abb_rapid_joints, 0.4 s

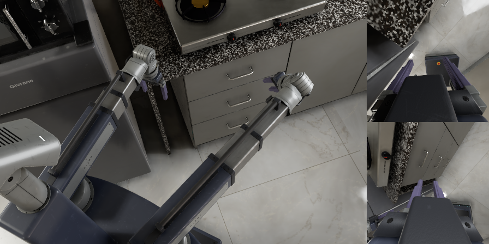R joints 16 113 113 36 -78 4, 735 -220 345, 35 50 -80, -28 -75 -59, 28. L joints 0 49 55 0 -90 0, 555 169 297, 0 0 -100, 0 -100 0, 80. Torso joints 637. Camera -94 -434 1635, 38 29 -88, 46 -88 -9
T_ROB_R: MoveAbsJ [15.6,112.6,112.6,35.7,-78.4,4.0], vmax, fine, tool0;
T_ROB_R: g_MoveTo 27.6;
T_ROB_L: MoveAbsJ [-0.1,48.8,55.2,0.0,-89.9,0.1], vmax, fine, tool0;
T_ROB_L: g_MoveTo 80.0;
Set_torso [636.6];

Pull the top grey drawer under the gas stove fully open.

T_ROB_R: MoveAbsJ [11.5,115.0,115.0,49.0,-68.1,12.2], vmax, fine, tool0;
T_ROB_L: MoveAbsJ [0.0,26.7,33.0,0.0,-90.0,0.0], vmax, fine, tool0;
